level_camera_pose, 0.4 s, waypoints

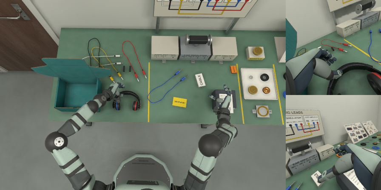R 407 1092 328, -39 45 80, 84 -17 51, 81, tips 13 -10 103, 18 89 104, 3 90 105, -11 90 102. L -127 1178 357, 50 86 -1, -2 0 -100, 33, tips 12 -18 104, 18 -63 105, 3 -65 105, -10 -66 102. Base. Camera 1260, 0 96 27, 100 0 0
R602773332461545580584483551081t500500500i500500500m500500500r500500500 L468795339550586499498500400033t500500500i500500500m500500500r500500500 B500500500

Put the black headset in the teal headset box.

R595777319441553561570497571081 L470797341550586500499501400040t500506501i500498500
